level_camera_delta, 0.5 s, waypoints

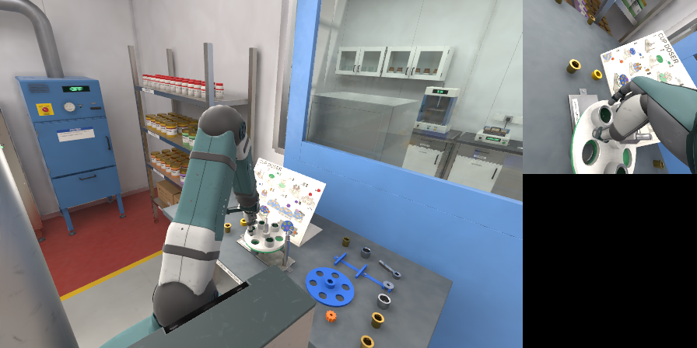R -10 617 855, 13 99 -1, 6 0 100, 36, tips 15 11 125, 15 82 125, 6 43 74. Base. Camera 729, 2 40 92, 100 -5 0

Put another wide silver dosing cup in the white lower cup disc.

R521425498500505501499t500500500i500500500m500500499
